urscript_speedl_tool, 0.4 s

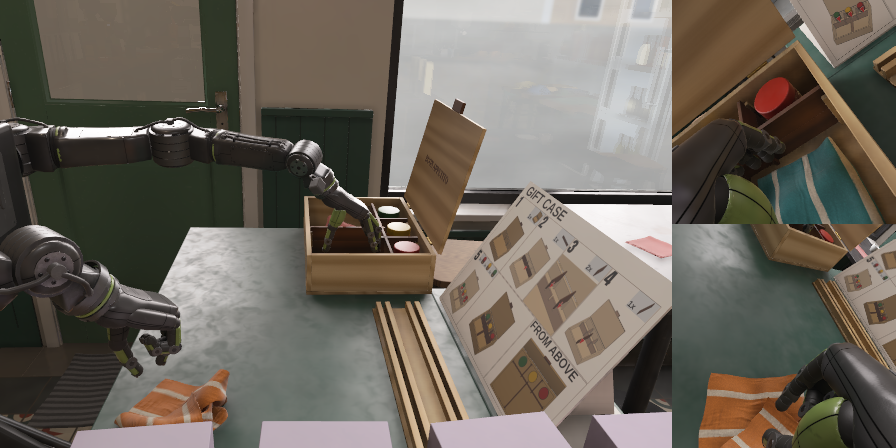R -238 446 560, 0 100 1, 72 0 70, 8, tips 15 30 124, 16 63 125, 6 44 74, -10 40 66, -22 39 60. L 50 476 1019, 0 100 -1, -99 0 -12, 94, tips 14 7 124, 21 -102 126, 4 -101 125, -12 -100 121, -26 -94 107. Base. Camera 1347, 1 38 92, 100 -4 0

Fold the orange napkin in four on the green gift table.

speedl(in_tool([0.000, 0.000, 0.000, 0.00, 0.00, 0.00]), a=5) # right
rq_move(233) # right
set_thumb([0.000, 0.000, 0.000]) # right
set_index([0.000, 0.000, 0.000]) # right
set_middle([0.000, 0.000, 0.000]) # right
set_ring([0.000, 0.000, 0.000]) # right
set_little([0.000, 0.000, 0.000]) # right
speedl(in_tool([-0.016, 0.026, -0.104, 0.01, 0.00, 0.01]), a=5) # left
rq_move(5) # left
set_thumb([0.000, 0.000, 0.000]) # left
set_index([0.000, 0.000, 0.000]) # left
set_middle([0.000, 0.000, 0.000]) # left
set_ring([0.000, 0.000, 0.000]) # left
set_little([-0.002, -0.010, -0.004]) # left
set_base([0.000, 0.000, 0.000])
